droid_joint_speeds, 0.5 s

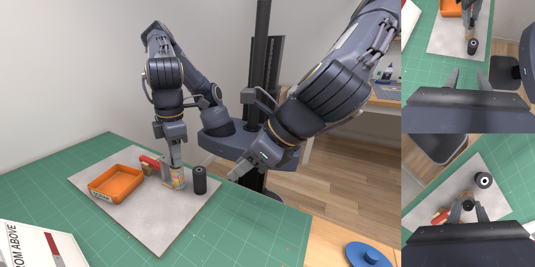R joints -5 40 30 82 -37 77 80, 499 -64 110, 0 0 -100, 60 80 0, 33. L joints 4 27 10 88 11 65 90, 497 114 140, -1 -57 -82, -100 0 0, 42. Torso joints 406. Base. Camera 814 218 396, -76 -47 -45, -51 86 -4

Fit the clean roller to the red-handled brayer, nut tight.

[-0.28, -0.07, -0.46, 0.00, 0.28, -0.11, 2.00, 0.70, 0.00, 0.00, 0.00, 0.00, 0.00, 0.00, 0.00, 0.62, -0.001, 0.000, 0.000, 0.000]
